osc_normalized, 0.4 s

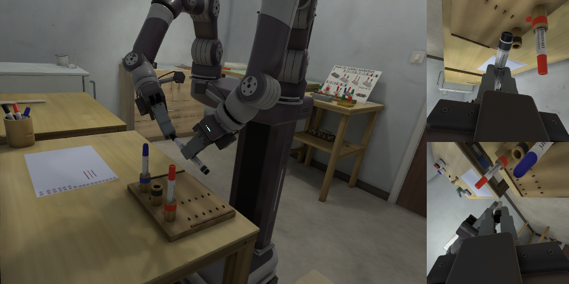R 434 134 935, 3 79 -61, -48 -52 -71, 13. L 416 202 906, 23 -61 -76, 95 29 5, 15. Base. Camera 786 668 1155, -65 -68 -35, -75 66 10

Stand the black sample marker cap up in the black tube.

[-0.031, 0.106, -0.059, 0.000, 0.000, 0.000, 0.99, 0.000, 0.000, 0.000, -0.002, -0.003, 0.005, 1.00, 0.000, 0.000, 0.000]
